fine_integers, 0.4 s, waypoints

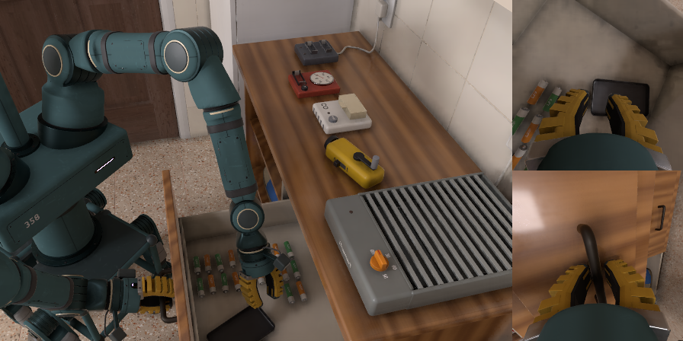R 501 -63 100, 66 67 -34, -24 -24 -94, 22. L 669 56 78, 41 -29 -86, -41 -90 11, 27. Camera 936 -396 944, -39 62 -68, 85 53 0
50107,-6263,9982,-18047,7502,-5216,2164,66899,5628,7785,27855,-5646,7060,2702

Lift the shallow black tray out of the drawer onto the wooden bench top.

50109,-6267,9977,-18039,7510,-5230,2000,68404,4850,1911,27840,-5659,7117,2544
